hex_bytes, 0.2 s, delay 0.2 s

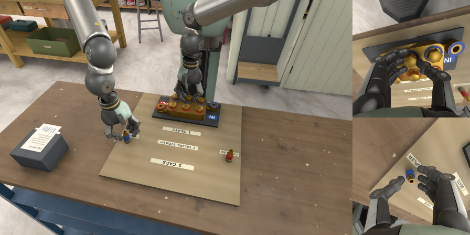R -192 557 476, 8 99 7, 79 -11 61, 29, tips 0 -24 145, 23 22 146, 0 22 147, -23 21 146. L 42 543 654, -2 100 0, 87 2 -50, 23, tips 0 18 144, 23 -14 146, 0 -22 147, -23 -15 145. Base. Camera 618, -1 71 70, 100 2 0

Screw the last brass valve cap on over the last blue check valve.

800800800800800800C718008008008008008008008008008008008008007F880980A7F0D41F038007F07F9800800800800812801800800800800800800
